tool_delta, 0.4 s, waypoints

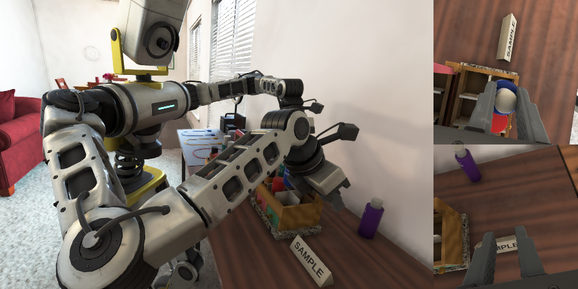R 248 236 368, 64 74 19, 27 1 -96, 23. L 240 228 556, 9 91 -40, -97 0 -23, 23. Base. Camera 473, 2 33 94, 100 -5 0

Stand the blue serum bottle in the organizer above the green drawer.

R500500500 L489503530492500519494 B500500500
